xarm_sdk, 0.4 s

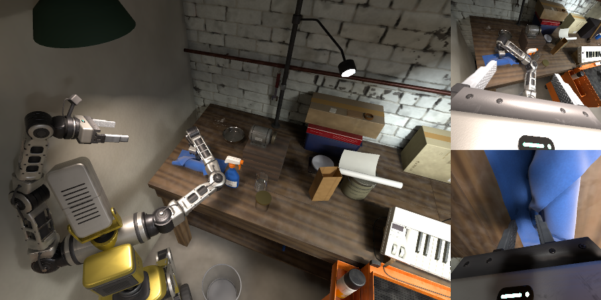R 458 -490 64, 13 -12 -98, -73 66 -18, 37. L 191 -169 575, 23 -81 -54, -93 -35 13, 110. Base. Camera -493 -307 1100, 65 -24 -72, -35 -94 -1
right.set_servo_cartesian([458.3, -490.1, 64.5, -169.6, 0.1, -132.3])
right.set_gripper_position(285)
left.set_servo_cartesian([190.6, -169.5, 575.2, 166.8, -56.0, -58.5])
left.set_gripper_position(850)
base.move(0.0, 0.0, 0.0)

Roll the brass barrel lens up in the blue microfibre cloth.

right.set_servo_cartesian([449.0, -483.3, 111.7, -153.5, 0.5, -132.2])
right.set_gripper_position(439)
left.set_servo_cartesian([189.9, -169.7, 575.4, 166.9, -56.0, -58.6])
